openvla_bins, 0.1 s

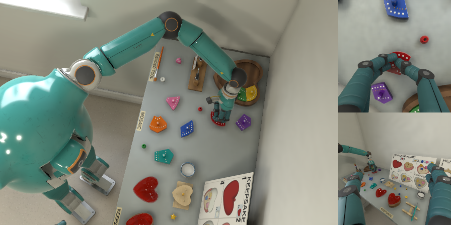R -273 378 1149, 92 -32 21, 38 87 -32, 126, tips 0 -75 146, 12 74 147, -12 74 147. L 189 14 1662, -20 58 79, -25 -81 53, 0, tips 0 8 144, 12 -3 144, -12 -14 147. Base. Camera 1592, 2 -36 -93

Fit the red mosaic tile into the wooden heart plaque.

128 128 128 128 128 128 255 128 128 128 128 128 128 128 128 128 128 126 124 128 128 128 0 128 128 128 128 128 128 128 128 128 128 128 128
